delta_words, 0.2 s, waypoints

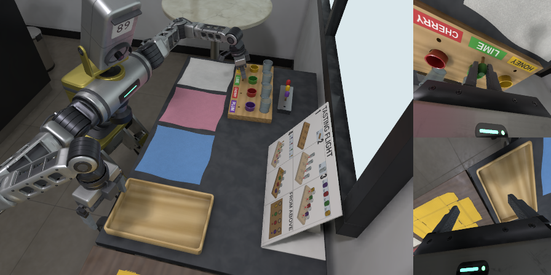R -249 683 390, 0 100 0, 43 0 90, 110. L 190 822 1187, 30 95 2, -4 0 100, 19. Base. Camera 1665, 1 73 68, 100 -1 0

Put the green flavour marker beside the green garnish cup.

R right 1 away 1 tipaway 0 L down 10 away 1 tipleft 1 close 19 B500500500
